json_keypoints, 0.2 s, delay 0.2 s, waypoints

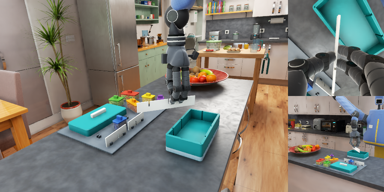R 598 78 148, -2 5 -100, -89 46 4, 0, tips 0 -11 176, 15 10 178, -15 10 178. Base. Camera 212 581 387, 69 -64 -34, -69 -72 -6
{"arm": {"points": [600.0, 71.4, 267.8, 606.8, 73.0, 147.6, 589.0, 82.1, 148.4], "thumb": [0.0, -10.5, 175.6], "index": [15.2, 9.8, 177.6], "middle": [-15.2, 9.6, 177.6]}, "base": [0.0, 0.0, 0.000]}

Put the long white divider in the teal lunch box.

{"arm": {"points": [559.0, 33.2, 257.8, 562.7, 38.4, 137.5, 542.8, 37.0, 138.5], "thumb": [0.0, 11.1, 163.5], "index": [15.2, -8.7, 169.1], "middle": [-15.2, -9.2, 168.8]}, "base": [0.4, 0.5, 0.000]}
